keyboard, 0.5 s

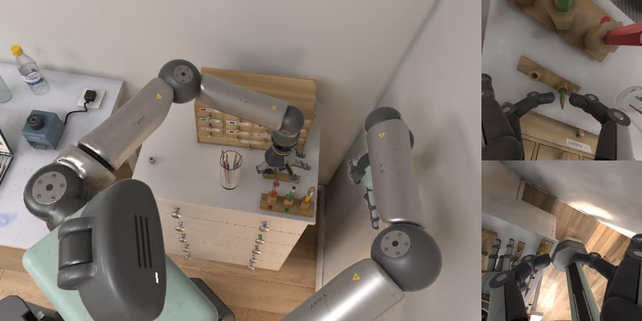R 368 914 409, 2 100 -5, 37 -5 -93, 31, tips 0 -25 129, 23 102 130, 0 23 131, -23 102 129. L 169 1089 549, 1 100 0, -95 1 -30, 20, tips 0 20 129, 23 -102 129, 0 -18 130, -23 -103 129. Base. Camera 1125, 5 88 47, 100 -5 0

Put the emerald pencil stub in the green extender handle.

L> a1 f2 x12 thumb 0 -6 0 middle 0 8 0
